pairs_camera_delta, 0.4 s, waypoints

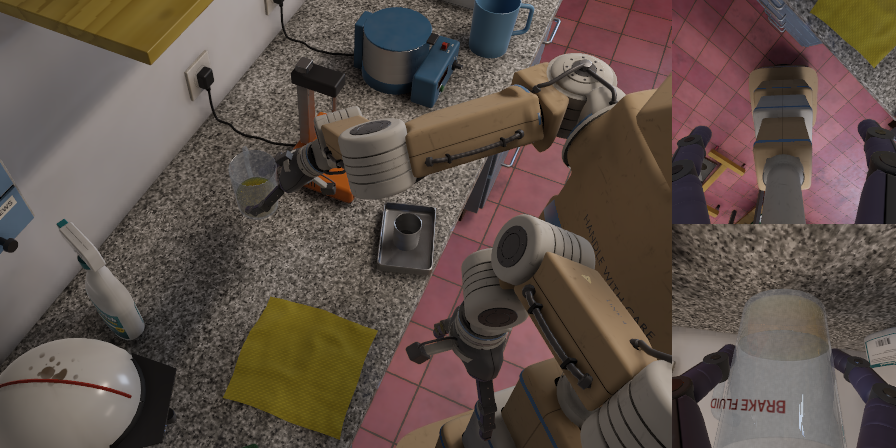R -151 -66 1304, -69 30 66, -20 80 -57, 76, tips 0 -47 146, 0 45 147. L 168 207 896, 1 59 81, -31 -77 56, 126, tips 0 75 146, 0 -74 147. Camera 1150, 0 -59 -81

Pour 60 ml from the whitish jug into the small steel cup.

R: position x=+41 y=-2 z=+4 rotation rx=+0.9 ry=-9.9 rz=-13.1 grip=-14 thumb thumb_x=+0 thumb_y=+22 thumb_z=-3 index index_x=+0 index_y=-31 index_z=-5 | L: position x=+0 y=+0 z=+0 rotation rx=+0.0 ry=-0.1 rz=+0.1
